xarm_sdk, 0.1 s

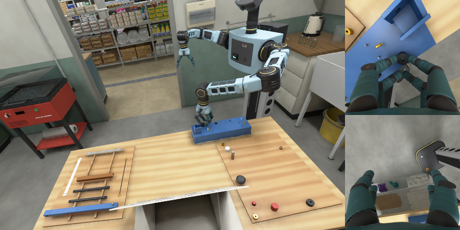R 362 -341 239, 0 0 -100, -87 50 0, 112, tips 19 -66 131, 19 66 131, -19 66 131, -19 -66 131. L 516 188 81, 0 0 -100, 56 -83 0, 18, tips 19 18 130, 19 -17 130, -19 -7 127, -19 7 127. Base. Camera 925 904 770, -23 -77 -60, -91 39 -14
right.set_servo_cartesian([362.2, -340.8, 239.1, 179.7, 0.0, -120.0])
right.set_gripper_position(850)
right.move_thumb(18.6, -65.9, 131.2)
right.move_index(18.6, 65.7, 131.2)
right.move_middle(-18.6, 65.7, 131.2)
right.move_ring(-18.6, -65.7, 131.2)
left.set_servo_cartesian([516.3, 188.4, 81.4, 180.0, 0.3, 34.3])
left.set_gripper_position(140)
left.move_thumb(18.8, 17.7, 130.1)
left.move_index(18.6, -16.9, 130.3)
left.move_middle(-18.6, -6.9, 126.8)
left.move_ring(-18.6, 7.0, 126.9)
base.move(0.0, 0.0, 0.0)

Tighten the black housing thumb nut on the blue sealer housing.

right.set_servo_cartesian([361.9, -340.9, 238.9, 179.8, -0.1, -120.0])
left.set_servo_cartesian([512.6, 200.7, 81.9, 179.7, 0.3, -6.2])
left.set_gripper_position(29)
left.move_thumb(18.8, 11.2, 129.2)
left.move_index(18.6, -7.4, 127.8)
left.move_middle(-18.6, -7.4, 127.8)
left.move_ring(-18.6, 7.5, 127.9)
